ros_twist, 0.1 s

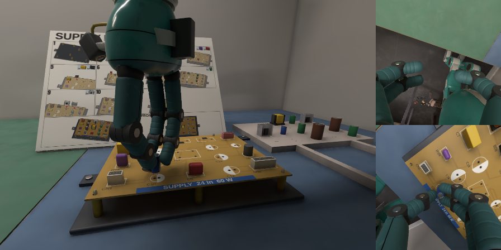R 371 -15 66, 0 0 -100, 87 -50 0, 2, tips 0 -11 145, 12 9 146, -12 8 147. L 272 326 202, 0 1 -100, 28 -96 -1, 43, tips 0 31 130, 12 -29 130, -12 -29 131. Base. Head -11 15. Camera 186 -18 149, 95 -19 -26, -19 -98 0

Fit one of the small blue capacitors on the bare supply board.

right_twist: {linear: {x: -0.002, y: -0.008, z: -0.009}, angular: {x: 0.01, y: 0.00, z: 0.26}}
right_gripper: {position: 0.000}
right_thumb: {thumb_x: 0.000, thumb_y: 0.000, thumb_z: 0.000}
right_index: {index_x: 0.000, index_y: 0.000, index_z: 0.000}
right_middle: {middle_x: 0.000, middle_y: 0.000, middle_z: 0.000}
left_twist: {linear: {x: 0.000, y: 0.000, z: 0.000}, angular: {x: 0.00, y: 0.00, z: 0.00}}
left_gripper: {position: 0.043}
left_thumb: {thumb_x: 0.000, thumb_y: 0.000, thumb_z: 0.000}
left_index: {index_x: 0.000, index_y: 0.000, index_z: 0.000}
left_middle: {middle_x: 0.000, middle_y: 0.000, middle_z: 0.000}
cmd_vel: {linear: {x: 0.000, y: 0.000}, angular: {z: 0.00}}
head: {pan: 0.00, tilt: 0.00}
